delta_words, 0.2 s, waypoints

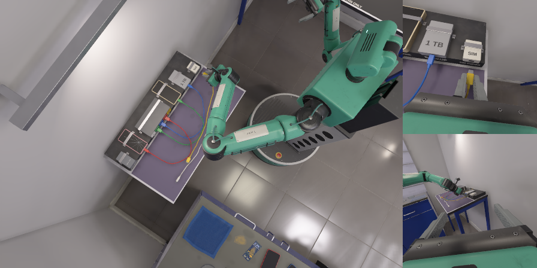R 472 1184 834, -90 7 -43, -43 2 90, 110. L 18 1328 553, -55 75 38, 56 0 83, 16. Base. Camera 2238, -1 99 16, 100 1 0

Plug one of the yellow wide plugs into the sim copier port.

R right 0 tipaway 0 L left 10 down 5 away 7 ccw 1 close 16 B500500500
